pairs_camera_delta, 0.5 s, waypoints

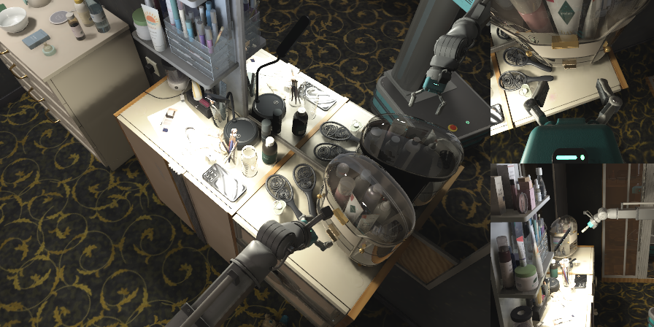R 196 175 959, 65 4 75, 50 73 -47, 70. Camera 1125, -4 -53 -85

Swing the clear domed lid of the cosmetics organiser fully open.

position x=+2 y=+27 z=+44 rotation rx=+0.4 ry=+0.7 rz=-0.5
